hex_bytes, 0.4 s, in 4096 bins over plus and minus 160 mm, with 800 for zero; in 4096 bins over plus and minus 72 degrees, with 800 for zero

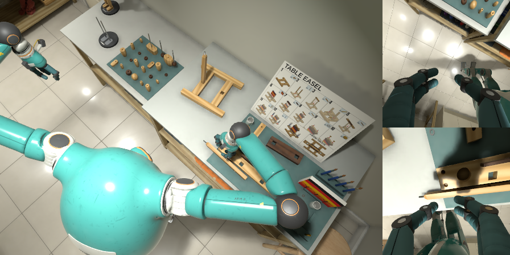R 119 1007 282, -17 99 2, 61 12 -78, 30, tips 0 -24 145, 12 23 147, -12 23 147. L -597 800 539, 0 100 0, 95 0 -32, 30, tips 0 25 146, 12 -23 147, -12 -23 147. Base. Camera 1102, -2 93 36, 100 2 0

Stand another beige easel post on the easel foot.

7BD6E386578A830373C38800800800800800800800800800800800800800800800C26800800800800800800800800800800800800
